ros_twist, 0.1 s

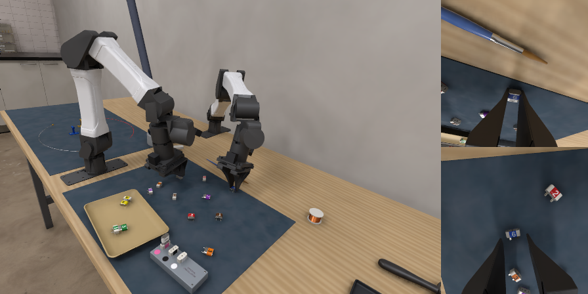R 286 -131 31, -2 17 -98, 100 8 0, 36. L 453 -40 13, 4 -34 -94, 99 12 0, 18. Camera 813 -586 439, -57 71 -41, 76 65 8

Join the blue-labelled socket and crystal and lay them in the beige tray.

right_twist: {linear: {x: -0.005, y: 0.021, z: -0.062}, angular: {x: 0.00, y: 0.00, z: 0.00}}
right_gripper: {position: 0.036}
left_twist: {linear: {x: 0.000, y: 0.000, z: 0.000}, angular: {x: 0.00, y: 0.00, z: 0.00}}
left_gripper: {position: 0.008}
